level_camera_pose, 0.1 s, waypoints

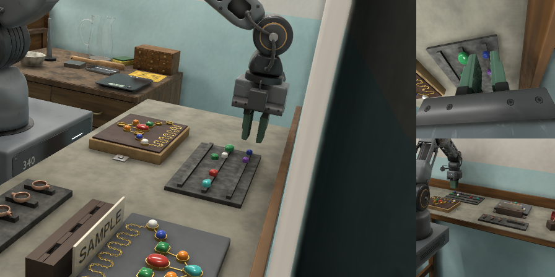R 126 270 808, 0 100 0, 96 0 -26, 17. Camera 1166, 5 34 94, 99 -14 0
R531567452500600500596500474017

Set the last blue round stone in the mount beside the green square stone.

R531572452499600500597501474017
